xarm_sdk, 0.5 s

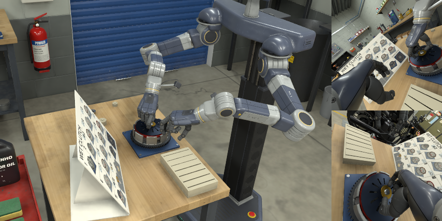R 539 10 81, 2 0 -100, 72 69 2, 19, tips 17 23 106, 17 69 108, 6 45 64, -10 43 57, -22 42 51. L 569 209 172, 22 -21 -95, -68 67 -31, 45, tips 15 -17 124, 24 -77 126, 6 -77 125, -10 -40 66, -22 -39 59. Base. Camera 1232 1084 950, -49 -69 -53, -83 55 5
right.set_servo_cartesian([538.7, 10.4, 80.8, 179.1, 0.6, 133.6])
right.set_gripper_position(168)
right.move_thumb(16.9, 23.3, 106.5)
right.move_index(16.9, 69.3, 107.9)
right.move_middle(6.3, 45.2, 63.7)
right.move_ring(-10.1, 42.8, 56.7)
right.move_little(-22.2, 41.8, 51.0)
left.set_servo_cartesian([568.8, 209.4, 171.7, -162.2, 0.0, -134.4])
left.set_gripper_position(402)
left.move_thumb(14.6, -16.7, 124.1)
left.move_index(23.8, -76.9, 125.6)
left.move_middle(6.4, -77.3, 125.3)
left.move_ring(-10.0, -40.1, 65.8)
left.move_little(-21.6, -38.9, 59.4)
base.move(0.0, 0.0, 0.0)

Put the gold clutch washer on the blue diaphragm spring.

right.set_servo_cartesian([538.3, 9.9, 76.2, 179.1, 0.6, 133.6])
right.set_gripper_position(33)
right.move_thumb(14.9, 27.2, 104.5)
right.move_index(18.0, 62.3, 105.4)
right.move_middle(6.3, 45.2, 62.7)
right.move_ring(-10.1, 43.7, 55.7)
right.move_little(-21.8, 41.9, 50.9)
left.set_servo_cartesian([569.0, 209.6, 171.6, -162.3, 0.0, -134.4])
left.set_gripper_position(404)
left.move_thumb(14.8, -16.5, 124.1)
left.move_index(23.8, -77.1, 125.6)
left.move_ring(-10.0, -40.2, 65.8)
left.move_little(-21.3, -38.9, 59.5)
base.move(0.1, 0.1, 0.0)
